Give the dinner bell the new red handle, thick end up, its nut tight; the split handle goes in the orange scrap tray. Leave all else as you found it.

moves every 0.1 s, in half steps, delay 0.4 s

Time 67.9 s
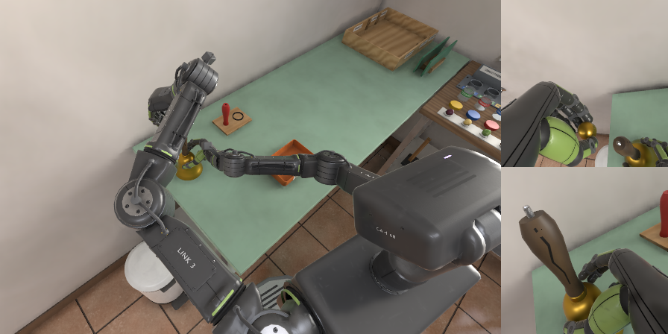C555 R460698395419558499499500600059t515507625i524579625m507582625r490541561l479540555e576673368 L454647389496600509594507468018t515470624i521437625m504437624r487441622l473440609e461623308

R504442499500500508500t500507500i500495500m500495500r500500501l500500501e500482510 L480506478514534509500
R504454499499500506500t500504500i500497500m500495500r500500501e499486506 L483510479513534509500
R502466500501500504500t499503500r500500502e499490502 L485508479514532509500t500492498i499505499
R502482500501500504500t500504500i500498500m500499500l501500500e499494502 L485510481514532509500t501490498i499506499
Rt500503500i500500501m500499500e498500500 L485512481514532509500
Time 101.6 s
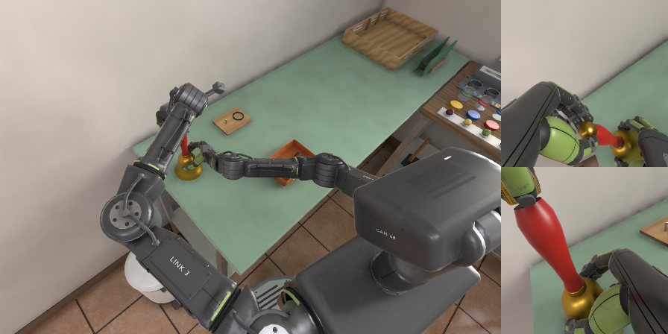C555 R459702394420560500499500600056t515510624i524578625m506583625r490542556l478542551e574675366 L459664393500600500560500420017t516469624i522437626m504438625r487443622l472441609e455626302

L500498498502590500500
L500498498500580500500
L502500500500566502500t498487496i499508498
L504500499500540502500t499495498i500503499m500502499
L503498497500514500500t500501500i500499500m500499500r500499500l500499500
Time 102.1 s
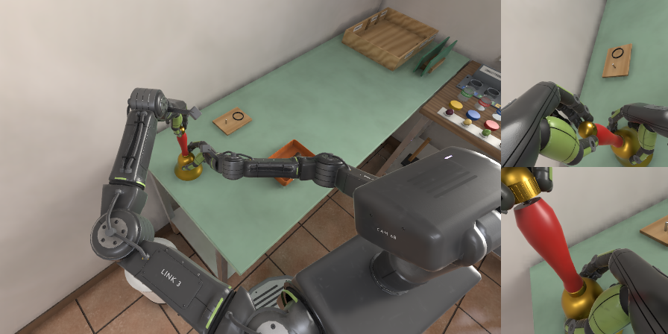C555 R459702394420560500499500600056t515510624i524578625m506583625r490542556l478542551e574674366 L459664393500600500475500403017t516469624i522437626m504438625r487443622l472441609e451632296

L501498498t500503500i500497500m500497500r500497500l500497500
Lt500504500i500496500m500496500r500495500l500495500
hold
hold
Li500499500r500496500l500495500
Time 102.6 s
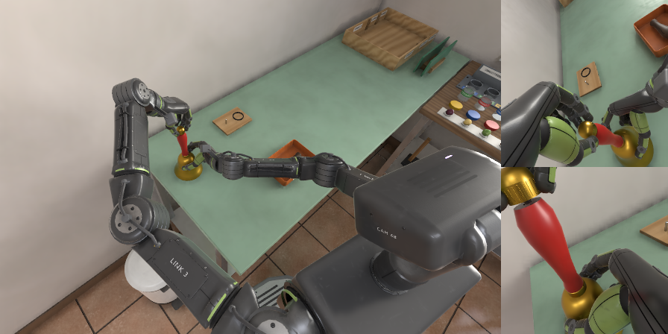C555 R459702394420560499499500600056t515510624i524578625m506583625r490542556l478542551e574674366 L459664392500600500440500420019t516470624i522435626m504436625r487443622l472441609e456633304

Lr500493500l500494500
hold
L506496499t499501500i499501499m500499500l500497500
hold
hold
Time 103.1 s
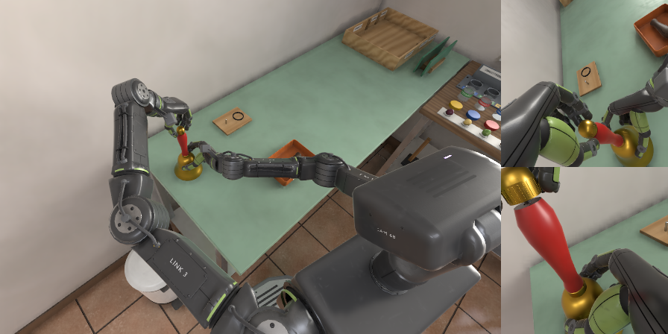C555 R459702394420560499499500600056t515510624i524578625m506583625r490542556l478542551e575674366 L458664393500600500440500420026t516473624i522432626m504433625r487437622l472434609e456633304

hold
L506496499500478500500
L506496499500454500500e475498465
L503498497500432500500
L503496497502418500500
Rt499521498 L506494501502412500500
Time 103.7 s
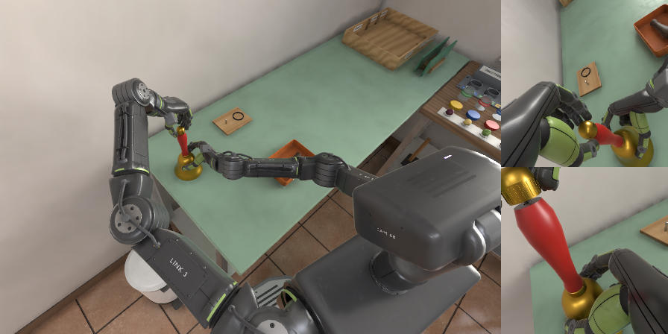C555 R459702394420560499499500600056t515510624i524578625m506583625r490542556l478542551e575674366 L459664393500600500440500420027t515474624i521433625m504432625r487432622l472430609e456633304

L507498502501408498500
L507498502501404498500
L507498502500398498500
L505496503500392500500
L503498503500388500500
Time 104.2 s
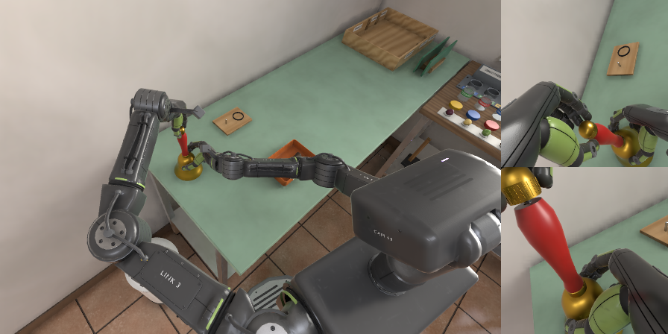C555 R459702394420560500499500600056t515510624i524578625m506583625r490542556l478542551e575675367 L459664392499600500499500400027t515474624i521433625m504432625r487432622l472430609e450630295

L502498501500390500500t500496500i500503500m500505500r500506500l500505500
L504498499500410500500
L506498499498438500500i500503500r500506500l500505500
L503500497498468499500t500497501i500503501m501500500r500506500l500505500
L503500497500496498500i500503501r500506500l500505500
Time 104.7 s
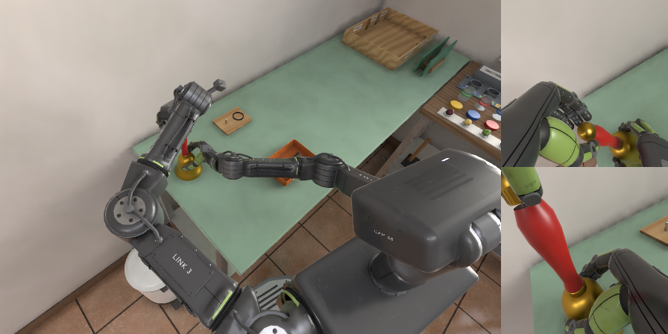C555 R459702394420560499499500600056t515510624i524578625m506583625r490542556l478542551e575675367 L459663394500600501581500441027t515474624i521433625m504432625r487432622l472430609e458625305

L503500497500524500500t500497500i500504500r500506499l500505500
R502498500502500500500 L503500495498550500500t500497499i500502499m500503499r500500499l500502500e459502467
L503498495498580500500t501490497i500505498m500505499
L503498495500602500500t501486495i499508497m500506498
L501498494500612500500t500485495i499508497m500506498e438520430
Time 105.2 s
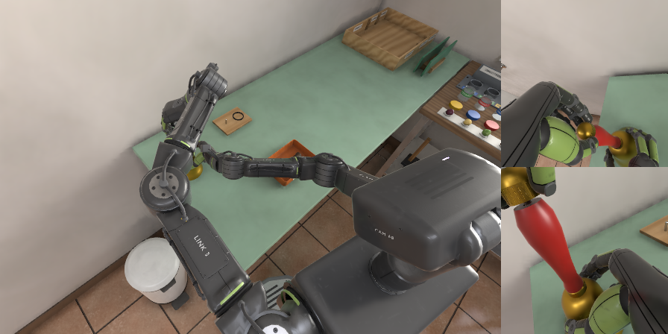C555 R460702394420560499499500600056t515509624i524578625m506583625r490542556l478542551e575675367 L459663394500600501599500485020t515470625i521436626m504434626r487441622l472438609e469624315

L501496494500612500500
R502498500 L499496494502604500500t499486495i500509497m500507498r500501500l500501500
L499496496502596500500
L497496497500594502500t498486496
L498496499500594500500
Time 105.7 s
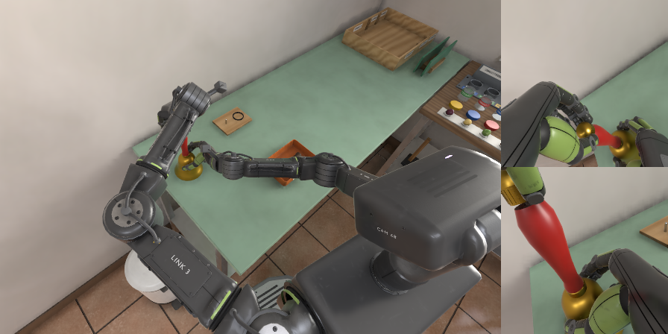C555 R460701394420560500499500600056t515509625i524578625m506582625r490542556l478542551e575674366 L460664393500600499562500421016t517467624i521438625m504435625r487441621l472440609e454627301

L498498499502588500500
L500498498502576500500
L500498498500554500500t498491497i499505499m501504499
L502498500500526500500t500499500i500501500m500501500
L502498500500498500500t500502500i500498500m500498500r500498500l500498500
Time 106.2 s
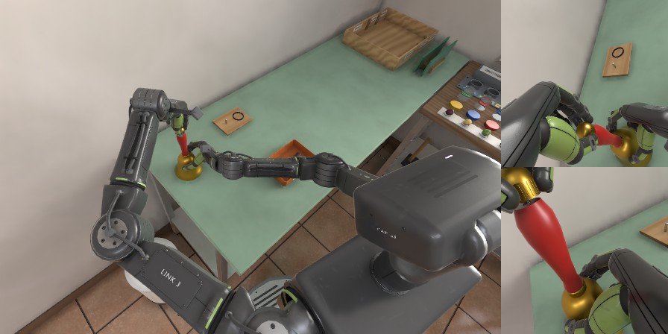C555 R459701394420560500499500600056t515509625i524578625m506582625r490542556l478542551e574674366 L459664392499600499476499403016t517467624i521438625m503436625r487442621l472441609e451633297

L501498498500472500500t500504500i500497500m500496500r500496500l500496500e484500477
L501498498500448500500i500496500m500496500r500495500l500495500
L504496499500428500500
L506494501501416498500
L507496502501410498500
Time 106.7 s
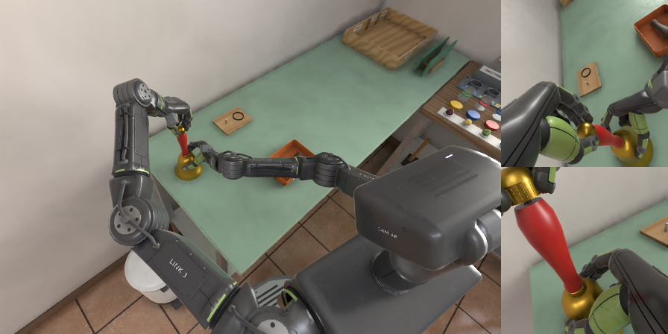C555 R459701395420560500499500600056t515509625i524578625m506582625r490542556l478542551e574674366 L459663392499600500442500419018t518469625i521437625m504435626r487442621l472440609e456634303

L507498502501408498500t499502500i500501500r500496500l500497500
L507498502500402500500m500501500r500495500l500494500
L505498503500394500500t498502500i499500500
L505496503500390500500i500499500
L503498503500388498500e564480569
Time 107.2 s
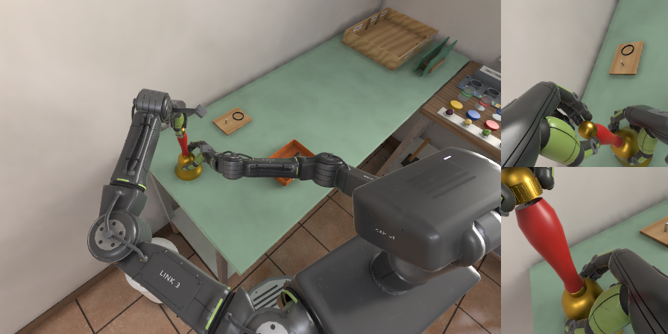C555 R459702394420560500499500600056t515509625i524578625m506582625r490542556l478542551e575674366 L459664392500600500504500400025t517472624i522433625m504431626r487437621l472435609e450631295

L502498501500396500500t499495500i500505500m500506499r500504500l501505500
L504498501500418500500i500505500
L506498499500448500500i500505500m500506500r500504500l500505500
L503498497498476500500t500501500i500505500m501500500r500504500l500505500
L503500495498504500500t501495499i500503499m501503499r500506500l500505500
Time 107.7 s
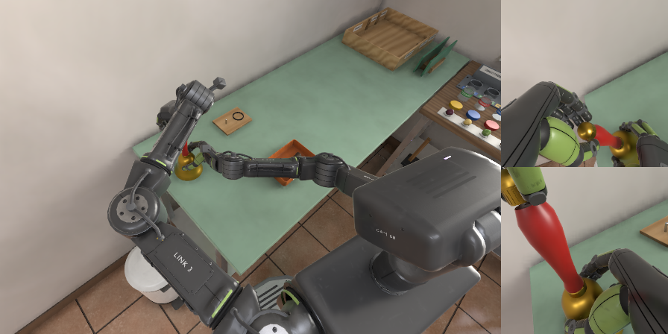C555 R460702394420560500499500600056t515509625i524578625m506582625r490542556l478542551e574674366 L459664393500600500584500446026t516474624i521433625m504432626r487432621l472430609e459625306

L503500497500532500500t501488497i499505498m501504498
L503498497500560500500t502485496i499506498m500505498e453500460
L503498495498586500500t501489497
L502498493498604500500t500490497i500506498
L501498494500612500500t500489497i500507498
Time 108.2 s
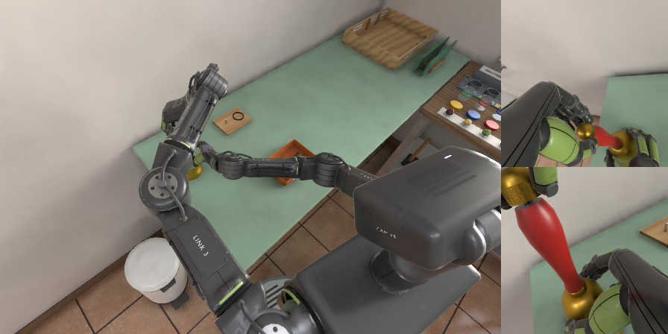C555 R460702395420560500499500600056t515509625i524578625m506582625r490542556l478542551e575674366 L459663394499600500599501483020t515471624i522438626m504435626r487439621l472438609e468625315

L501498494500610500500t499488496i500509497m500505498e459522448
L499496496500602500500t499486495m500506498
L499496496500596500500
L497496497502594500500i499509497
L497498497502594500500
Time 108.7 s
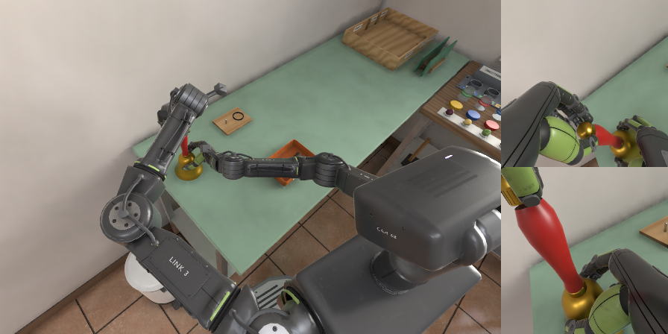C555 R460702395420560500499500600056t515509625i524578625m506582625r490542556l478542551e575674366 L460664393499600499557500418017t516468624i521437625m504436626r487442621l473440609e453628300

L500498498500584500500
L502498500500570500500t499487496m501505498
L502498500500544500500t499494498i499504499m501502499
Lt500501500i500499500m500499500
Lt500502500i500498500m499497500r500497500l500497500
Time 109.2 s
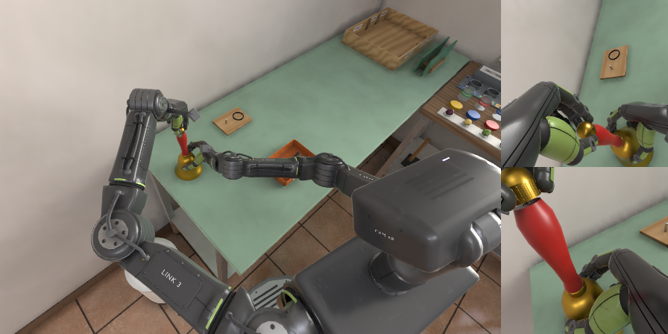C555 R459701394420560500499500600056t515509625i524578625m506582625r490542556l478542551e574675367 L459664392499600500471500404017t516468624i522437625m503436625r487442621l473440609e451634297

Lt500503500i500496500m499496500r500496500l500495500
Lr500496500l500496500
Li500499500m500498500
hold
L505498497500488500500t499501500r500495500l500494500e492496494
